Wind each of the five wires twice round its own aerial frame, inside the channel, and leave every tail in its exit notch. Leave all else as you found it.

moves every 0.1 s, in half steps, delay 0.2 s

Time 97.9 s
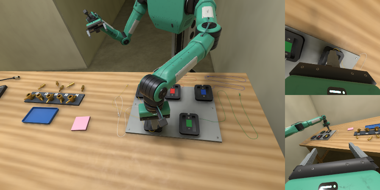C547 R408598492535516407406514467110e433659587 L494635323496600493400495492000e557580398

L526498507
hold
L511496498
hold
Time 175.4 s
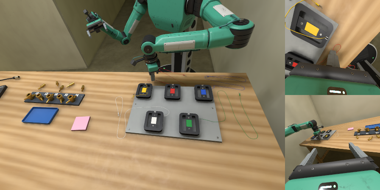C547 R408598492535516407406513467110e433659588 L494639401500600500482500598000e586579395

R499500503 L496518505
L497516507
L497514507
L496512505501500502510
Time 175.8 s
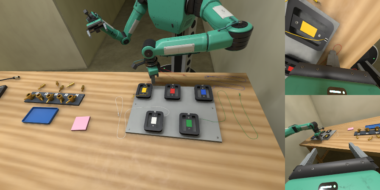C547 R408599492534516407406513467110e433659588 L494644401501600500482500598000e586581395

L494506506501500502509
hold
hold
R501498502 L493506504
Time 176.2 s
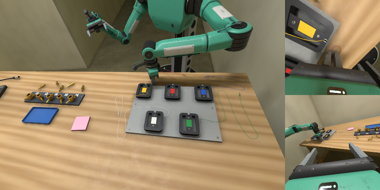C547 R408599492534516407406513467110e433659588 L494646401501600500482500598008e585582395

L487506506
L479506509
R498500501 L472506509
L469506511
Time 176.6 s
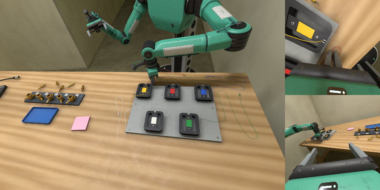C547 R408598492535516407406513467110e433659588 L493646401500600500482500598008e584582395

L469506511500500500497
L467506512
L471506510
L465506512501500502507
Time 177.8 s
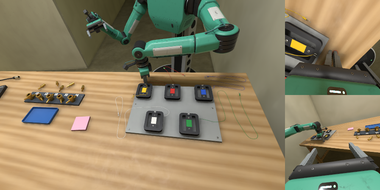C547 R408599492535516407406514467110e433659588 L482646404501600500482500598006e574583395

L501504502
L492506503499500503500
L484506506
L472506509500500500500
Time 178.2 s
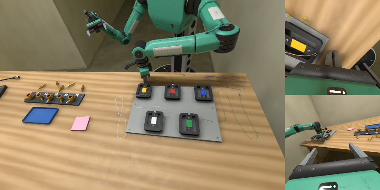C547 R408599492535516407406513467110e433659588 L482646404500600500481500598006e574583395

R500500500 L465506512
L463506513
L469508511
R501498502 L469506511
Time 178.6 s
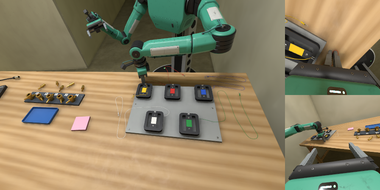C547 R408599492534516407406514467110e433659588 L478646405500600500482500598006e569583396

L466506511
L465506512
L469506511
L467506512
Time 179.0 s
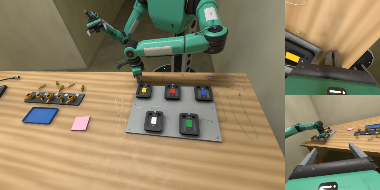C547 R408599492534516407406513467110e433659588 L471646408500600500482500598006e563583397

L466506511
L469506511
L469506511
L469506511
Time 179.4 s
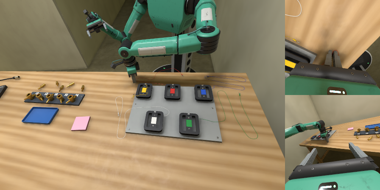C547 R408599492534516407406514467110e433659588 L464646410501600500482500598006e556584398

L466506511
L468506509
L468506509
L468506509
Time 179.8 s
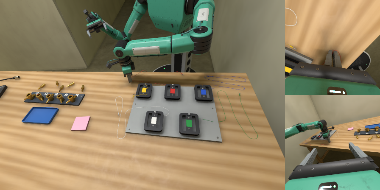C547 R408599492535516407406513467110e433659588 L458646412501600500481500598006e549584400

L466506511
L468506509
L469506511
L475506509
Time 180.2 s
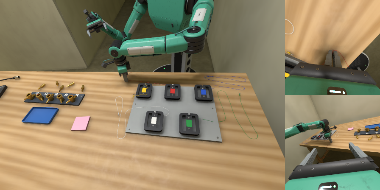C547 R408599492534516407406513467110e433659588 L451646414500600500481500598006e543584403

L484506506
hold
L494504502499500503495
hold
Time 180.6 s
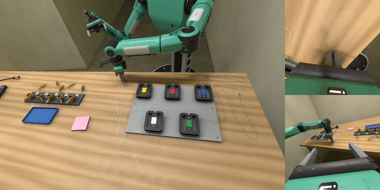C547 R408598492535516407406513467110e433659588 L446646415501600500482500598006e538584405

hold
hold
hold
hold
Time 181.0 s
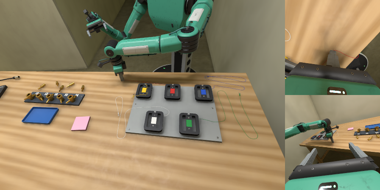C547 R408599492534516407406513467110e433659588 L446646415500600500482500598000e538584405

hold
hold
hold
hold
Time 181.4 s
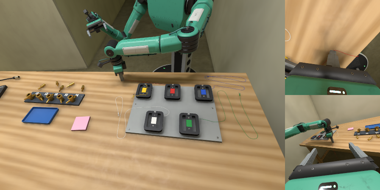C547 R408599492534516407406513467110e433659588 L446646415500600500482500598000e538584405

hold
hold
hold
hold
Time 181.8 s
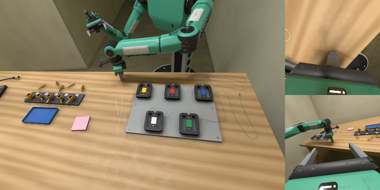C547 R408599492535516407406513467110e433659588 L446646415500600500482500598000e538584405

hold
hold
hold
hold
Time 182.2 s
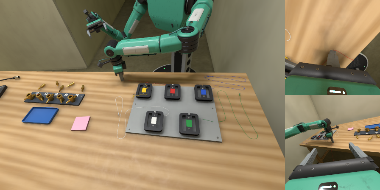C547 R408599492535516407406513467110e433659588 L446646415500600500482500598000e538584405

hold
hold
hold
hold
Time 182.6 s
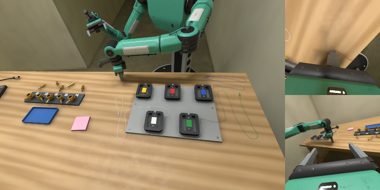C547 R408599492535516407406513467110e433659588 L446646415500600500482500598000e538584405

hold
hold
hold
hold
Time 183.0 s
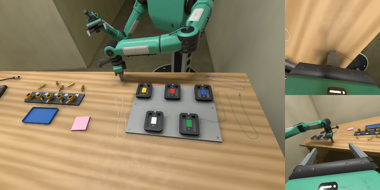C547 R408599492535516407406513467110e433659588 L446646415500600500482500598000e538584405

hold
hold
hold
hold
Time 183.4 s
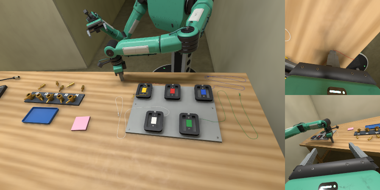C547 R408599492535516407406513467110e433659588 L446646415500600500482500598000e538584405

hold
hold
hold
hold
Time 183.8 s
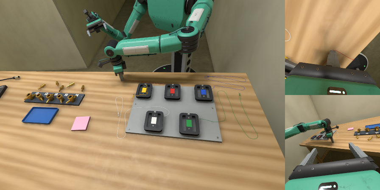C547 R408599492535516407406513467110e433659588 L446646415500600500482500598000e538584405

hold
hold
hold
hold
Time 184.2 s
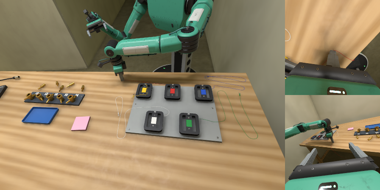C547 R408599492535516407406513467110e433659588 L446646415500600500482500598000e538584405

hold
hold
hold
hold
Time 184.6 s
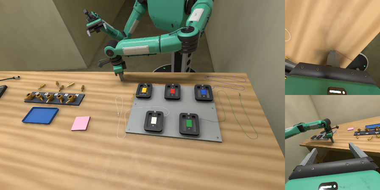C547 R408599492535516407406513467110e433659588 L446646415500600500482500598000e538584405

hold
hold
hold
hold
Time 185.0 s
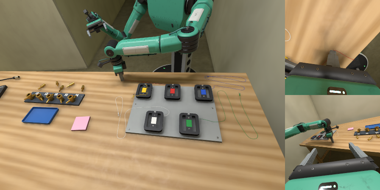C547 R408599492535516407406513467110e433659588 L446646415500600500482500598000e538584405

hold
hold
hold
hold
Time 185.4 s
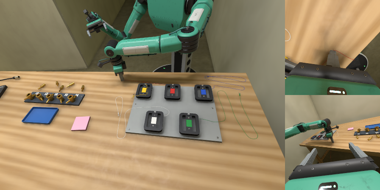C547 R408599492535516407406513467110e433659588 L446646415500600500482500598000e538584405

hold
hold
hold
hold
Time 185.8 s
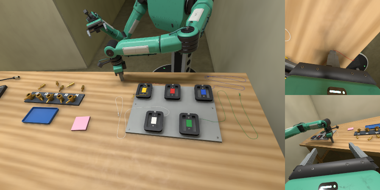C547 R408599492535516407406513467110e433659588 L446646415500600500482500598000e538584405

hold
hold
hold
hold
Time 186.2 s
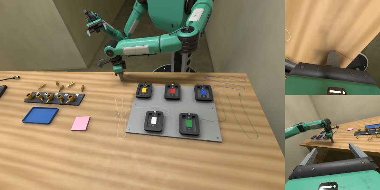C547 R408599492535516407406513467110e433659588 L446646415500600500482500598000e538584405

hold
hold
hold
hold
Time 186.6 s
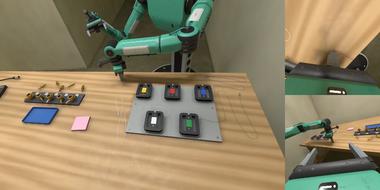C547 R408599492535516407406513467110e433659588 L446646415500600500482500598000e538584405

hold
hold
hold
hold
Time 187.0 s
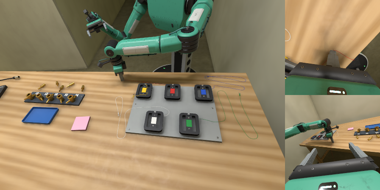C547 R408599492535516407406513467110e433659588 L446646415500600500482500598000e538584405

hold
hold
hold
hold
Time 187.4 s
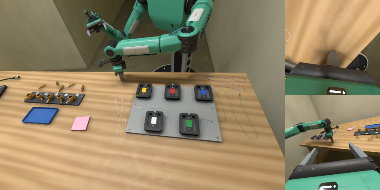C547 R408599492535516407406513467110e433659588 L446646415500600500482500598000e538584405

hold
hold
hold
hold
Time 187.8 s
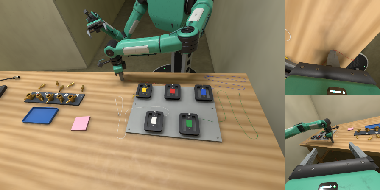C547 R408599492535516407406513467110e433659588 L446646415500600500482500598000e538584405

hold
hold
hold
hold
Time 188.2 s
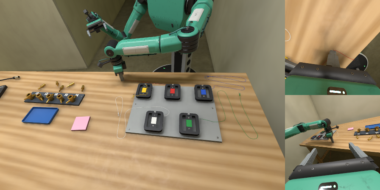C547 R408599492535516407406513467110e433659588 L446646415500600500482500598000e538584405

hold
hold
hold
hold
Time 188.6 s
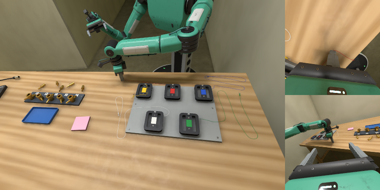C547 R408599492535516407406513467110e433659588 L446646415500600500482500598000e538584405

hold
hold
hold
hold
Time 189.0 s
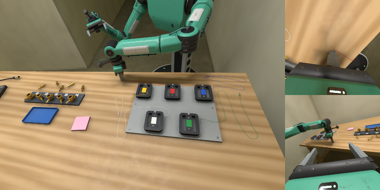C547 R408599492535516407406513467110e433659588 L446646415500600500482500598000e538584405

hold
hold
hold
hold
